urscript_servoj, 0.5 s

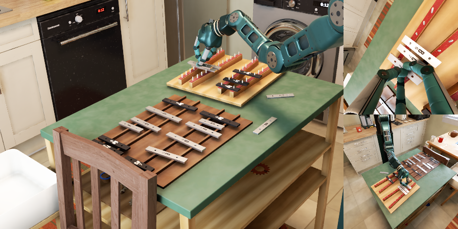R joints 1 45 61 39 -52 137, 749 74 89, 38 22 -90, -76 -48 -44, 11, tips 0 10 143, 13 7 153, -14 8 153. Torso joints 646. Base. Camera -758 879 802, 80 -36 -48, -43 -90 -5
servoj([0.0210, 0.7878, 1.0704, 0.6890, -0.8993, 2.3931])
rq_move(236)
set_thumb([0.000, 0.010, 0.143])
set_index([0.013, 0.007, 0.153])
set_middle([-0.014, 0.008, 0.153])
set_torso([0.646])
set_base([0.000, 0.000, 0.0000])

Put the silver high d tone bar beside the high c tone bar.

servoj([0.0153, 0.7901, 1.0513, 0.6683, -0.8785, 2.4083])
rq_move(241)
set_thumb([0.000, 0.009, 0.143])
set_index([-0.013, -0.007, 0.135])
set_middle([0.011, -0.007, 0.135])
